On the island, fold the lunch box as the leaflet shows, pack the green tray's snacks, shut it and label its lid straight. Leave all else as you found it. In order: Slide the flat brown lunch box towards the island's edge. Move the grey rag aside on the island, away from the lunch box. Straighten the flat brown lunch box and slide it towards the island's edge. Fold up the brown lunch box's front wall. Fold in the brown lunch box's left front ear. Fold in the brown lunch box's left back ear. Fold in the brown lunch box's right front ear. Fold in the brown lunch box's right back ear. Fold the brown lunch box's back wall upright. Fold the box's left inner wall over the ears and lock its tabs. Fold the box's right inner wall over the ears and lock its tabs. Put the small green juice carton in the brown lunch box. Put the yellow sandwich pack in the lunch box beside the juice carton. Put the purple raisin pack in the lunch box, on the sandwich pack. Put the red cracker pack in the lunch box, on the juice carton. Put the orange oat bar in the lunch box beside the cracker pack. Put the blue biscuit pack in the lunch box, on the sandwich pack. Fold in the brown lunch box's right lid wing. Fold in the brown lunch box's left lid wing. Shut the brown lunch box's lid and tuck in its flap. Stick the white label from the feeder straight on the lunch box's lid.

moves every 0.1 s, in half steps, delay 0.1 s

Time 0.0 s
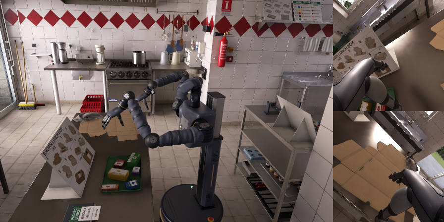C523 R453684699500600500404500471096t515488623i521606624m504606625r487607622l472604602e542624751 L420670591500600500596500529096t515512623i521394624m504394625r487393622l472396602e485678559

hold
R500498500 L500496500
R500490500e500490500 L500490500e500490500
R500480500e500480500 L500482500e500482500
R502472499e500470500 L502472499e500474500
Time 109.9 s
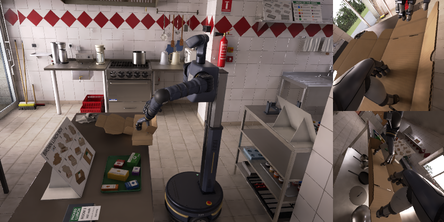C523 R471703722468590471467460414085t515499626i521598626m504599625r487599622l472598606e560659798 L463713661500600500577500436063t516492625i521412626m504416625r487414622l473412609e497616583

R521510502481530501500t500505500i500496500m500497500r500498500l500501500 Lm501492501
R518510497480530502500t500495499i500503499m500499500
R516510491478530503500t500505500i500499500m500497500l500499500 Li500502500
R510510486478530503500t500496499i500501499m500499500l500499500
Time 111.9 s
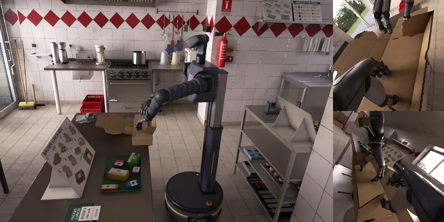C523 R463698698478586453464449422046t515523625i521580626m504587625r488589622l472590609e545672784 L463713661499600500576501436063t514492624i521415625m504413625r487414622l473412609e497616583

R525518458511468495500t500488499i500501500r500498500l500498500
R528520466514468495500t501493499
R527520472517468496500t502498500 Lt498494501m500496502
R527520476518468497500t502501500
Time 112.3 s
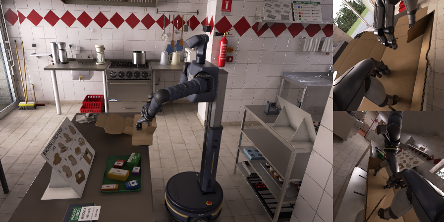C523 R470702689493591459485458410067t514502623i521584625m504584625r488584622l472586610e533672780 L463713661499600500576501435063t514492624i521415625m504413625r487414622l473412609e497616583

R525518480518470497500t502503501 Lt498494500
R514512488510482498500t502505500 Lm500497502
R499504496t502506501 Lm500497501
R486496508494512499500t501506500
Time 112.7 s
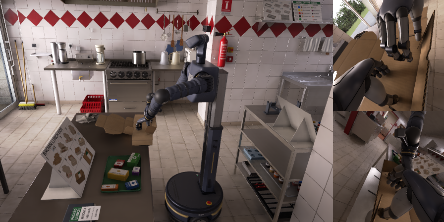C523 R475705686500595468501468405064t515505624i521584625m504584625r488584622l472586610e528672778 L463713661499600500576501435063t514492625i521415625m504414626r487414622l473412609e497616583

R474488516487524502500t501505500 Lt498494500
R471486521482528503500t501504500
R471484521482528503500 Lt499494500m499498502
R470482523484528501500t500502501
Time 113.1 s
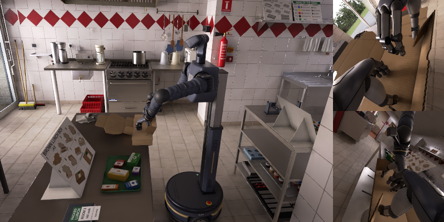C523 R471702689493591459486459410058t516511624i521584625m504584625r488584622l472586610e535672781 L463713661499600500576501435063t514492625i521415625m504414625r487414622l473412609e497616583

R469480529487528502500
R471476535490528502500t500500501
R471472539492526503500t500499500
R478468542494524502500 Lm499498501
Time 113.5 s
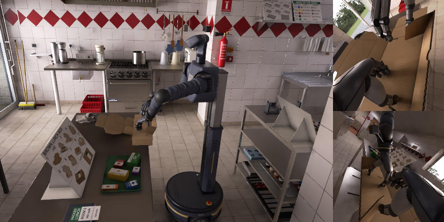C523 R465696696482587454469450419057t516511625i521584625m504584625r488584622l472586610e542671785 L463713661499600500576501435063t514492624i521415625m504414625r487414622l473412609e497616583

R485466542494524502500
R493464542494524502500e544488518
R498466538495522503500 Lt500493499
R497480524497514502500 Lm500499501
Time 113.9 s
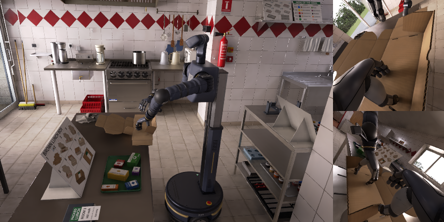C523 R462688705472584454456446428058t515511625i521584625m504584625r488584622l472586610e550668789 L463713661499600500576501435063t514492624i521415625m504414625r487414622l473412609e497616583

R496494508 Lt500493500
hold
hold
Lt500492500m499500502
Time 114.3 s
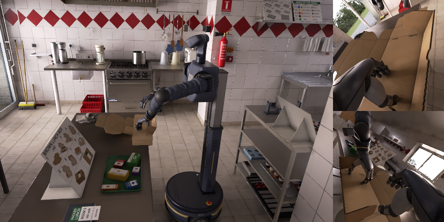C523 R462686707469583454454445430058t515511625i521584625m504584625r488584622l472586610e552667790 L463713661499600500576501435063t515492624i521415625m504414625r487414622l473412609e497616583

hold
R494504499
R492506499
Lt500492501
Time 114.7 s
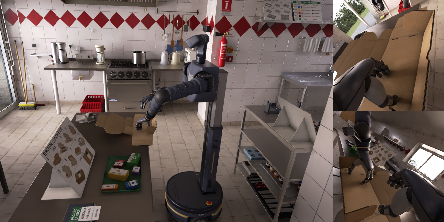C523 R462686707469583454454445430058t515511625i521584625m504584625r488584622l472586610e551667790 L463713661499600501576501435063t515492624i521415625m504414625r487414622l473412609e497616583

hold
hold
Lt501491500
R485504506498502501500
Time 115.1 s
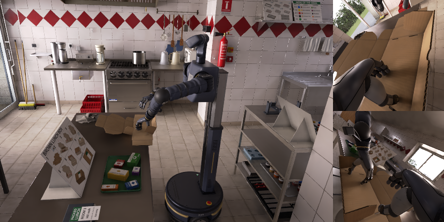C523 R462687707469583454454445430058t515511625i521584625m504584625r488584622l472586610e551667790 L463713661499600500576501435063t515492625i521415625m504414625r487414622l473412609e497616583

R461510525493508507500
R435518540486514512500t500499500i500501500r500501500l500501500 Lm499500501
R414526545483516514500 Lm499501501
R402530542483518514500t500498500m500501500
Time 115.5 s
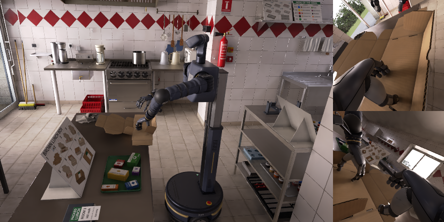C523 R450689714459576450453435440059t515510625i521584625m504584625r488585622l472587610e550671786 L463713661499600500576501435063t515492625i521415625m504414625r487414622l473412609e497616583

R399534537485516513500
R401538533488516514500i500501500m500501500r500501500l500501500
R401540530488516514500m500501500
R405542525486518515500
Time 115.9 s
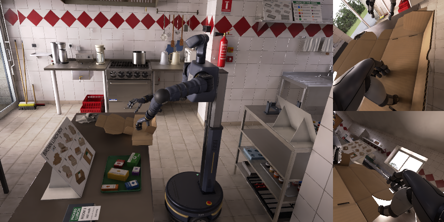C523 R429696722446566447454425453061t515509625i521585625m504585625r488586622l472588610e541679769 L463713661499600500576501435063t515492625i521415625m504414625r487414622l473412609e497616583

R415542518486518515500
R436542506488514511500 Lt502491499m500501501
R464538494495508506500
R485532486
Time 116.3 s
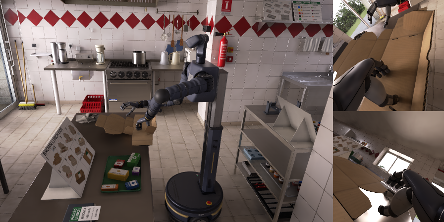C523 R415704723436556447457417465061t515509625i521585625m504585625r488586622l472588610e530682754 L463713661499600500576501435063t515493624i521415625m504414625r487414622l473412609e497616583

R496520481 Lt501490500
R498510477 Lt501490500m499502501
R500506473
R500504473
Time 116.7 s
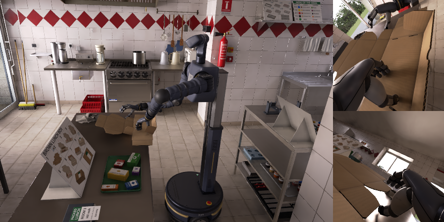C523 R415706718435556448457417464061t515509625i521585625m504585625r488586622l472588610e531683751 L463713661499600500576501435062t515492624i521415625m504414625r487414622l473412609e497616583

R500502473
R502498474500498497500 Lm499502502
R506490481503492493500 Lt501490501
R512478486506486491500t508501500
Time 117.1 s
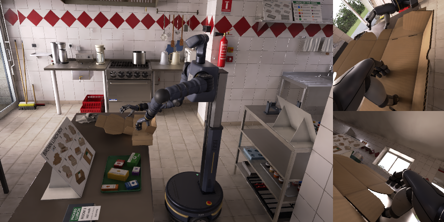C523 R416705715438558447456418462063t508507624i521585625m504585625r488586622l472588610e532683751 L463713662499600500576501435062t515492624i521415625m504415625r487414622l473412609e497616583

R516466484511480485500t510501501e495482569
R515462480515474482500t511501501e480472580 Lt501490500
R509462471516474484500t509501500e469466568
R505468465516476484500t506501500
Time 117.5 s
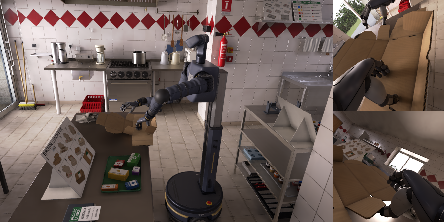C523 R420697711454569445456428446062t518508624i521585625m504585625r488586622l472588610e528678766 L463713661499600500576501435061t515491625i521415625m504415626r487414622l473412609e497616583

R506472459517478486500t503501500 Lm500501501
R505478455517480486500t500501500
R503486452518482487500t499502500
R502494450518484487500t498502500
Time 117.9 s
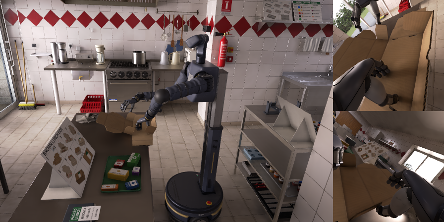C523 R423693702469580449459440431063t519507624i521585625m504585625r488586622l472588610e518671771 L463713661499600500576501435061t515491625i521415625m504414626r487414622l473412609e497616583

R499502450519486489500t498503500
R497508451519486489500t498503500 Lt500492499m500501500
R496514452519486492500
R496520452519484492500t499503500
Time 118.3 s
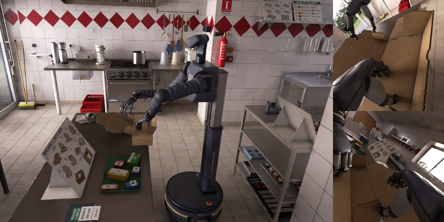C523 R424694692480589458463454419063t516508624i521585625m504585625r488586622l472588610e509667768 L463713661499600500576501435061t515491624i521415625m504414625r487414622l473412609e497616583

R495528455519484492500 Lm500502501
R493534459516488491500
R489540464511492495500 Lt500493500
R489536474
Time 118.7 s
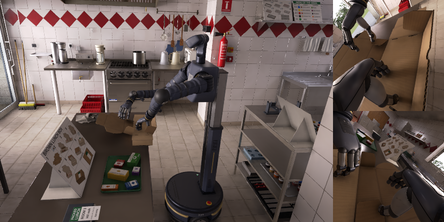C523 R424700684488594467469465412061t515509624i521585625m504585625r488586622l472588610e503665762 L463713661499600500576501435061t515491624i521415625m504414625r487414622l473412609e497616583

R494522487 Lt500493501i501500501
R496502505498502501500i500499500m500499500r500499500l500499500
R498480528491508504500t500501500 Li501499501
R499466547485512506500t500502500r500497500l500497500 Lm500502501
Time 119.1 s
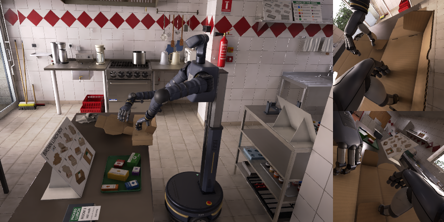C523 R423701684487593466468463413059t515510624i521585625m504585625r488585622l472587610e503666761 L463713661499600500576501435061t515491625i521415626m504414625r487414622l473412609e497616583

R499466557480514507500t500507500i500496500m500498500
R496474561479516508500t500513499i500493500m500496500r500496500l500496499 Lt499494500m499503501
R496486564478518510500t501521497i500489499m500494499 Li501499500
R497498566476518512500t501518497i500489499m500493499r500496500l500497500
